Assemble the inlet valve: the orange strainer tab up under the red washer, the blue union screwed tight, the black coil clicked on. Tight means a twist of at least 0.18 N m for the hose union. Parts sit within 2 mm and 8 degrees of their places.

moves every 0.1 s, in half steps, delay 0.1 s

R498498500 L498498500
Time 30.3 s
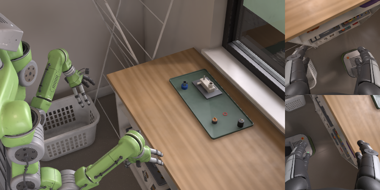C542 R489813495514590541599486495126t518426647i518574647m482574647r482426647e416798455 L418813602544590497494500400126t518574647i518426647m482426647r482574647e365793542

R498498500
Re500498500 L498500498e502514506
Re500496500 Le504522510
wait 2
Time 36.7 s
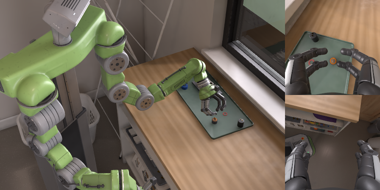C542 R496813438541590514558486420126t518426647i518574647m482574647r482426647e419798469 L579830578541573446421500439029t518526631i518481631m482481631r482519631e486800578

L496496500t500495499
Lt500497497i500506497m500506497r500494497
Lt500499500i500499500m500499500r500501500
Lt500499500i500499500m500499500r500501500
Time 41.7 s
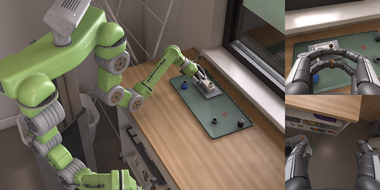C542 R496813438541590514558486420126t518426647i518574647m482574647r482426647e420798469 L567818633567573512517500401000t518508630i518495630m482492631r482508631e473803578

L532498509e520480515
L548496511500500500500e531482523
L552502514e537490525
L554496516e539486525
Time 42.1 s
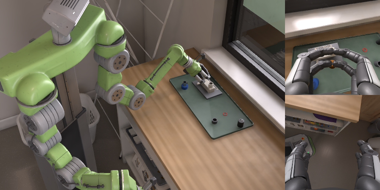C542 R496814438541590514558486420126t518426647i518574647m482574647r482426647e419797469 L573818634567573512517500401000t518508630i518495630m482492631r482508631e476800580

L548498513e535488521
L536504509e524492515
L520512505e512498506
Re500498500 L506516500e504506500
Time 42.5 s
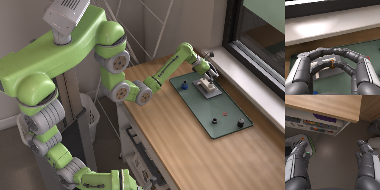C542 R496813438541590514558486420126t518426647i518574647m482574647r482426647e419798469 L583818637567573512517500401000t518508630i518495630m482492631r482508631e484798584

L500518500
L496520500
L496520500
L496520500
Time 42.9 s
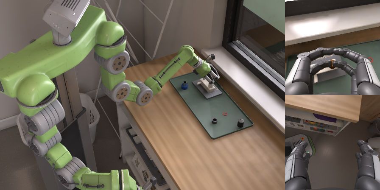C542 R496813438541590514558486420126t518426647i518574647m482574647r482426647e419797469 L584822637567573512517500401000t518508630i518495630m482492631r482508631e484799584

L498518500
hold
L498502498
hold
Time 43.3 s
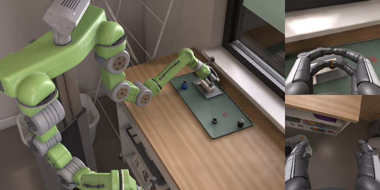C542 R496813438541590514558486420126t518426647i518574647m482574647r482426647e419797469 L584826637567573512517500401000t518508630i518495630m482492631r482508631e483800584

hold
Lm500504498
Lt500502500i500498500m500500499r500500499
Lt500508500i500490500m500492499r500508499
Lt500512502i500485501m500487500r500513500
Lt500511501i500486501m500487500r500513500
